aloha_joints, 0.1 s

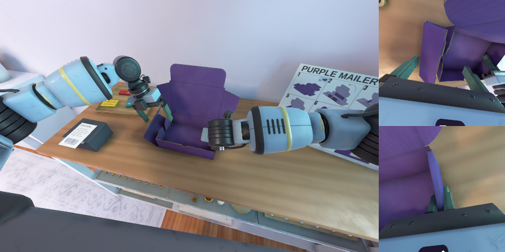R joints 119 20 -108 108 -128 79 -76, 537 -61 24, 52 -7 -85, -13 -99 0, 9. L joints 113 42 -80 90 98 -84 41, 556 190 104, -4 -29 -96, -11 -95 30, 110. Torso joints 372. Base. Head 8 48. Camera 204 10 472, 66 9 -74, 13 -99 0
[1.965, 0.741, -1.393, 1.575, 1.711, -1.472, 0.709, 1.00, 2.083, 0.348, -1.878, 1.878, -2.227, 1.377, -1.328, 0.08, 0.372, 0.000, 0.000, 0.000, 0.132, 0.839]

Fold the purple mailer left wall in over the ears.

[1.978, 0.735, -1.408, 1.576, 1.683, -1.492, 0.720, 1.00, 2.070, 0.339, -1.888, 1.869, -2.246, 1.375, -1.312, 0.00, 0.372, 0.000, 0.000, 0.000, 0.132, 0.839]
